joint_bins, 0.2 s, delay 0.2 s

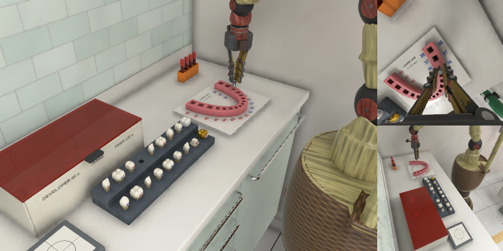R joints 27 18 26 91 0 45 -170, 549 -267 92, 1 0 -100, -61 -79 0, 13. Torso joints 257. Camera 30 828 710, 45 -68 -58, -83 -56 0

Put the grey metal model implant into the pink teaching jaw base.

127 128 128 128 128 127 129 0 128
